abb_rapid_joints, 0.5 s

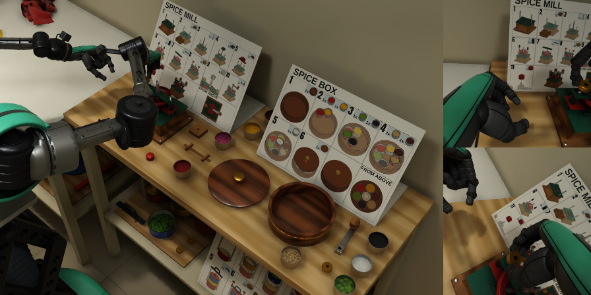R joints 75 13 -85 68 58 -51 26, 589 57 154, 2 -1 -100, 83 56 1, 19, tips 15 30 124, 23 64 125, 6 64 125, -10 42 56, -22 42 51. L joints 43 61 -64 96 58 -22 67, 550 198 127, 16 -66 -73, -98 -22 -2, 15, tips 15 -26 124, 15 -69 125, 7 -43 74, -10 -41 66, -21 -39 59. Torso joints 413. Base. Camera -250 -994 1231, 52 45 -72, 66 -75 0
T_ROB_R: MoveAbsJ [74.6,13.5,-84.9,67.8,58.3,-50.8,26.3], vmax, fine, tool0;
T_ROB_R: g_MoveTo 19.4;
T_ROB_R: Set_thumb [14.9,29.7,123.9];
T_ROB_R: Set_index [23.3,63.8,124.9];
T_ROB_R: Set_middle [5.6,64.5,124.9];
T_ROB_R: Set_ring [-9.8,42.2,55.9];
T_ROB_R: Set_little [-22.0,42.1,50.6];
T_ROB_L: MoveAbsJ [43.4,60.9,-63.9,96.2,57.7,-21.9,66.9], vmax, fine, tool0;
T_ROB_L: g_MoveTo 15.4;
T_ROB_L: Set_thumb [14.9,-25.6,124.2];
T_ROB_L: Set_index [15.0,-68.7,125.1];
T_ROB_L: Set_middle [6.7,-43.4,74.3];
T_ROB_L: Set_ring [-9.9,-40.6,65.9];
T_ROB_L: Set_little [-21.5,-39.5,59.3];
Set_torso [412.9];
Set_base [0.0,0.0,0.0];

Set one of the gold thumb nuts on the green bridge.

T_ROB_R: MoveAbsJ [74.1,13.3,-84.7,66.9,58.8,-50.3,25.5], vmax, fine, tool0;
T_ROB_R: g_MoveTo 4.1;
T_ROB_R: Set_thumb [14.9,44.6,119.0];
T_ROB_R: Set_index [22.3,56.7,122.9];
T_ROB_R: Set_middle [6.6,57.5,121.9];
T_ROB_R: Set_ring [-10.8,43.2,56.0];
T_ROB_R: Set_little [-21.4,41.3,51.1];
T_ROB_L: g_MoveTo 15.0;
T_ROB_L: Set_thumb [15.0,-25.2,124.2];
T_ROB_L: Set_index [14.8,-68.4,125.0];
T_ROB_L: Set_middle [6.6,-43.1,74.0];
T_ROB_L: Set_ring [-9.9,-40.5,65.4];
T_ROB_L: Set_little [-21.3,-39.5,59.3];
